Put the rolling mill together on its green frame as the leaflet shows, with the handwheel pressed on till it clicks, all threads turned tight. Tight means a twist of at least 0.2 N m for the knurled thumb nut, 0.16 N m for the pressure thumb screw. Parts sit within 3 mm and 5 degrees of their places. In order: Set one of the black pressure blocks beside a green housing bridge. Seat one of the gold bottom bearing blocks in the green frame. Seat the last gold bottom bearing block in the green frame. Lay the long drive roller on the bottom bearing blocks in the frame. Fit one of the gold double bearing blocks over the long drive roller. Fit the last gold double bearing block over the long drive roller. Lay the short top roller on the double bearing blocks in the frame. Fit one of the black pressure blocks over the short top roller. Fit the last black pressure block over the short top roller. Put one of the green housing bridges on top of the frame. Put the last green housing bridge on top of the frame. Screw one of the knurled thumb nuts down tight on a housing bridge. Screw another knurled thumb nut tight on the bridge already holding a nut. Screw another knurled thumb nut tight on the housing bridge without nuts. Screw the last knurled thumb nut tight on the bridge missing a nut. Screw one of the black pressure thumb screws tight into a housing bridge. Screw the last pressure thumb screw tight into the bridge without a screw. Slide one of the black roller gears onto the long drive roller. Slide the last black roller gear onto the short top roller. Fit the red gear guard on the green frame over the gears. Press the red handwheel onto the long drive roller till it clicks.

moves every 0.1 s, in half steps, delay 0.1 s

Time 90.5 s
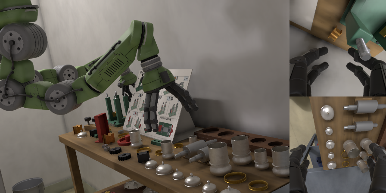C510 R511564512520598495584485552126t518426647i518574647m482574647r482426647e432539532 L479584725521596521419505558040t518528646i518472647m482472647r482528647e405531663

L522550489502532516500
L512526493500516507500
L502508497
hold
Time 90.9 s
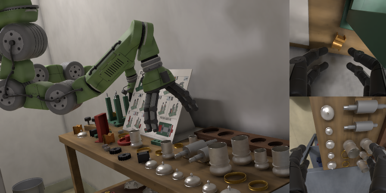C510 R511564512520598495584485552126t518426647i518574647m482574647r482426647e432539532 L483593723514597518432496573040t518528646i518472647m482472647r482528647e412529665

hold
hold
hold
L498516503
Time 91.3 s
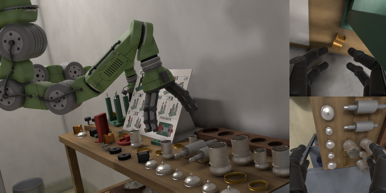C510 R511564512520598495584485552126t518426647i518574647m482574647r482426647e432539532 L483593723515597518432497573040t518528646i518472647m482472647r482528647e412529664

L498532506
L498540506
L498540503
L497532501
